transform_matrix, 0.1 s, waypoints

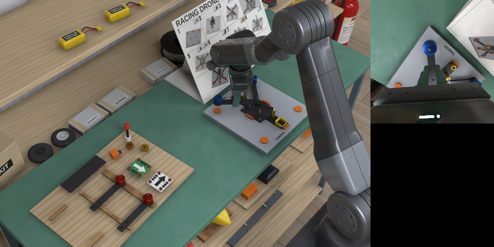R 589 -196 924, 0 0 -100, 72 -69 0, 17. Base. Camera -73 733 2004, 47 -50 -73, -72 -70 1
matrix: 0.692 0.722 0.003 0.589 0.722 -0.692 0.001 -0.196 0.003 0.001 -1.000 0.924; gripper: 0.017
base: 0.000 0.000 0.000

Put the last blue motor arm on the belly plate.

matrix: 0.699 0.715 -0.003 0.589 0.715 -0.699 -0.002 -0.196 -0.004 -0.001 -1.000 0.919; gripper: 0.000
base: 0.000 0.001 0.000
